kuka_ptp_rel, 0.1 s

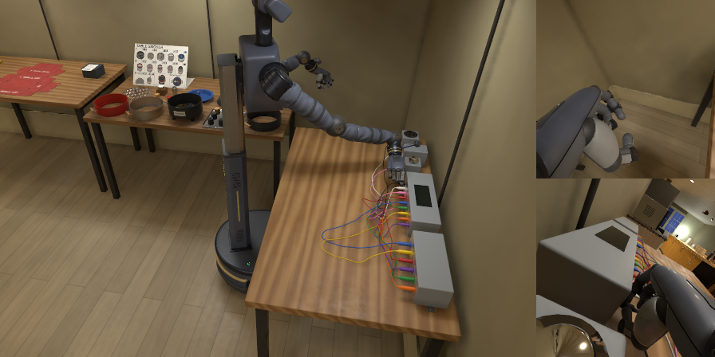R joints 47 2 -13 27 -46 -94 123, 604 -385 882, 4 -41 -91, -32 -87 37, 0, tips 15 37 106, 18 56 109, 7 45 63, -10 43 56, -22 42 51. L joints -11 35 17 128 35 -78 42, 438 351 1025, 14 -31 -94, -91 -42 0, 12, tips 17 -27 107, 17 -66 108, 6 -44 74, -10 -40 66, -21 -39 60. Torso joints 831. Base. Camera -181 -1757 2032, 11 79 -60, 99 -14 -1

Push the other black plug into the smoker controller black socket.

R: PTP_REL {A1 -2.01, A2 0.35, A3 -0.06, A4 4.00, A5 -0.07, A6 -1.45, A7 -1.25}
R: GRIP(0.2)
L: PTP_REL {A1 -0.28, A2 -0.02, A3 0.29, A4 0.17, A5 0.14, A6 0.08, A7 -0.07}
SET_base({forward 0.4, left 0.0, turn_left 0.06})
